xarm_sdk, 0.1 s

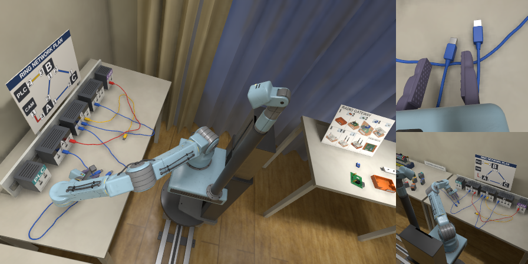R 531 258 56, -25 -78 -57, -95 30 0, 42. Base. Camera 195 689 1105, -8 -63 -77, -96 -15 22
arm.set_servo_cartesian([531.4, 257.9, 55.7, 179.9, -55.1, -107.4])
arm.set_gripper_position(491)
base.move(0.0, 0.0, 0.0)

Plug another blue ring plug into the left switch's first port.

arm.set_servo_cartesian([531.6, 253.7, 51.7, 179.9, -55.1, -107.9])
base.move(0.0, 0.1, 0.0)
